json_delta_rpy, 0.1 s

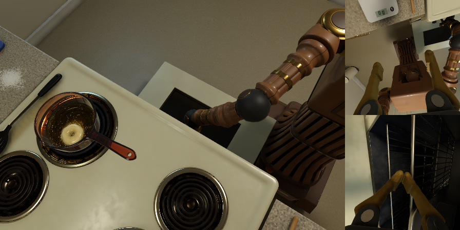R 507 -433 -15, 64 29 -71, 76 -26 59, 0. L 433 -17 609, 0 0 -100, 0 -100 0, 100. Camera 711 -333 1019, -32 -25 -92, -55 84 -3

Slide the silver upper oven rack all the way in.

{"right": {"position": {"x": 5.2, "y": 1.1, "z": 0.2}}}
